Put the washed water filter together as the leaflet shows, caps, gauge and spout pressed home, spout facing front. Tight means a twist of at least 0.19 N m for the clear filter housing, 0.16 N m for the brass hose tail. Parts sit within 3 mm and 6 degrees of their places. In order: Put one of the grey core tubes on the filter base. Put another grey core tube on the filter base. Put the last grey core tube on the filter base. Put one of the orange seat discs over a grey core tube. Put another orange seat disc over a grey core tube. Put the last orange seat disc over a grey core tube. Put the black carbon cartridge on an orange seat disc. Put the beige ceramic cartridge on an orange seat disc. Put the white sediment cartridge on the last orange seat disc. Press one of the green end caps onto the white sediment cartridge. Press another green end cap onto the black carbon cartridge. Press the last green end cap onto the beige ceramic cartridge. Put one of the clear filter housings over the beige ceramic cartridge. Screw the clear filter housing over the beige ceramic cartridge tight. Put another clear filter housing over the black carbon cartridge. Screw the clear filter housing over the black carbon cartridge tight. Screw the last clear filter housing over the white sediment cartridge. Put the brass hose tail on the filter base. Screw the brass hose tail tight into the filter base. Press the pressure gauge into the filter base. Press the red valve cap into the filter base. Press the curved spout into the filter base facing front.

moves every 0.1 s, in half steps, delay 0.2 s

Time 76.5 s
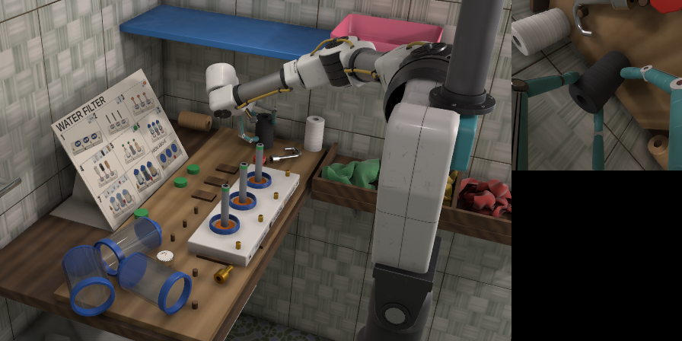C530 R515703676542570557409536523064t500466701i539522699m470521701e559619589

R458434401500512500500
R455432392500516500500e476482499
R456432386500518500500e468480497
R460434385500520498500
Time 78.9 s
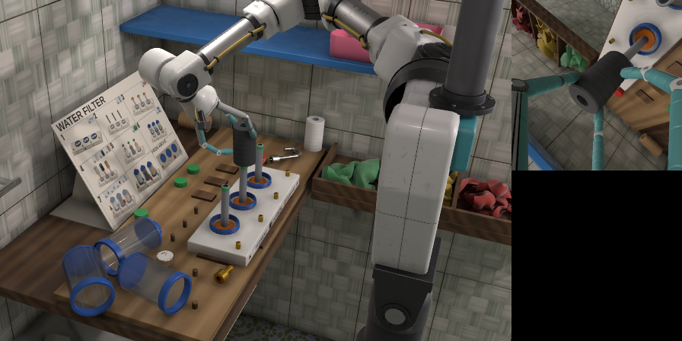C530 R499667584557570542420536548064t500466701i539522699m470521701e537580582

hold
hold
R500498498
hold
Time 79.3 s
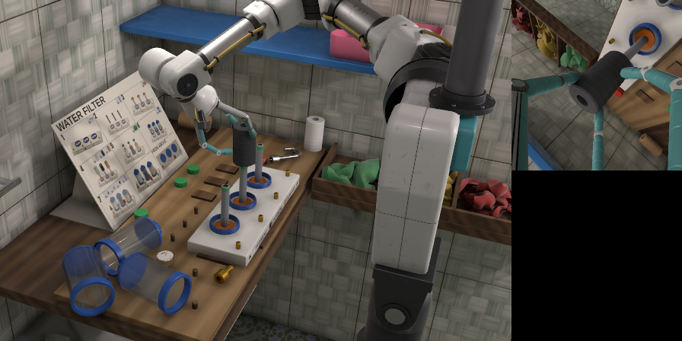C530 R499668584557570542420536548064t500466701i539522699m470521701e537580582

hold
hold
R505504497501500504500
R507516497501500506500
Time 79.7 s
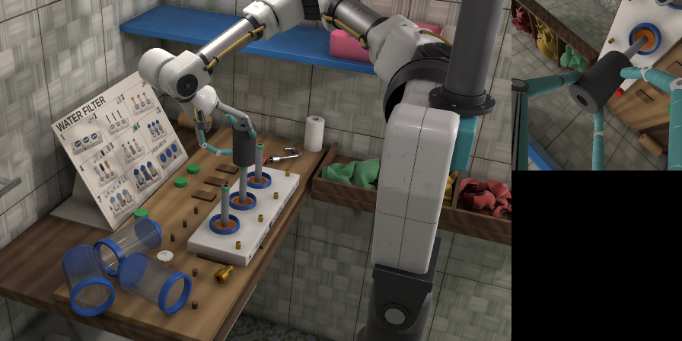C530 R499668584557570542420536548064t500466701i539522699m470521701e537580582

R506528499501500506500
R504540499
R500560498
R501580496
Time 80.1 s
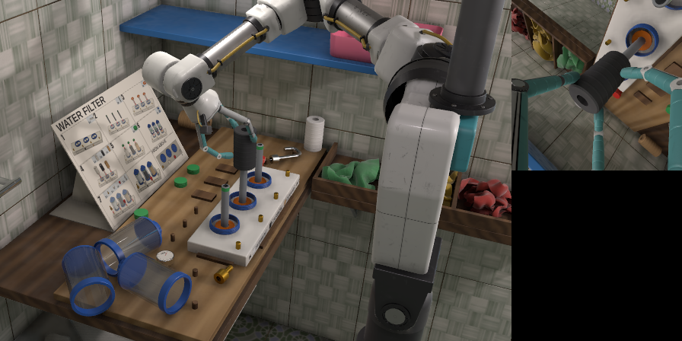C530 R499672584555572542419534548064t500466701i539522699m470521701e538582583

R501596496e477548493
R503600496e473548490
R503588496
R501568496
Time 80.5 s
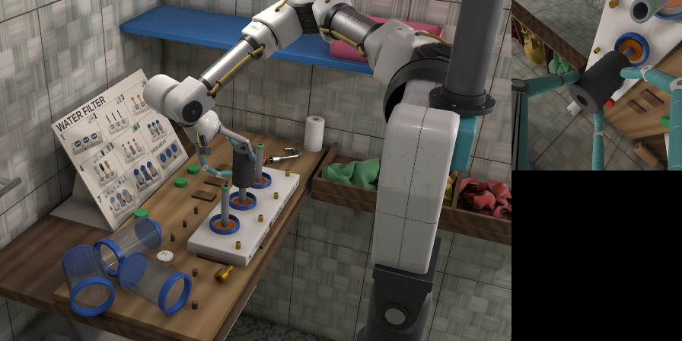C530 R499688584556572542419534549064t500466701i539522699m470521701e534589581

R500538498
hold
hold
R503498496
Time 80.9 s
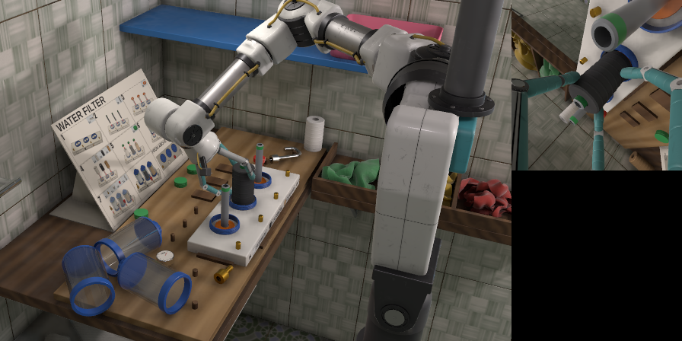C530 R499697584555572542419534548064t500466701i539522699m470521701e532594580

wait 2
Rt500503500m503496500
R500498498502500500500t500501500m501500500
Rt500499500i501501500m499500500
R499494496500500500500t500498500i502501500m499501500
R492476489t500498500i503502500m498501500
